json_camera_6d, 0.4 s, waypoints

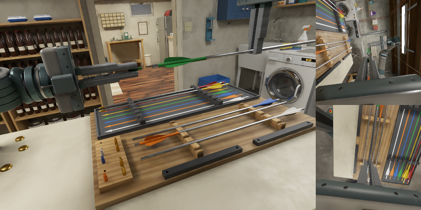R 284 -163 518, 8 91 41, -35 -36 86, 8. L -61 -81 409, 93 -20 29, -7 -91 -42, 7. Base. Camera 373, -7 -91 -42
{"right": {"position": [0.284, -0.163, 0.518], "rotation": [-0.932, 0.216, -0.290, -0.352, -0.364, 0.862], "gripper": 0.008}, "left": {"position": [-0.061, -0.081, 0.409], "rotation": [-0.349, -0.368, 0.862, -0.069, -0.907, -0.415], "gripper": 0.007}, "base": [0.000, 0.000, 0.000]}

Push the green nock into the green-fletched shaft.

{"right": {"position": [0.285, -0.163, 0.519], "rotation": [-0.933, 0.215, -0.290, -0.352, -0.364, 0.862], "gripper": 0.000}, "left": {"position": [-0.055, -0.083, 0.411], "rotation": [-0.349, -0.368, 0.862, -0.068, -0.907, -0.415], "gripper": 0.000}, "base": [0.000, 0.000, 0.000]}
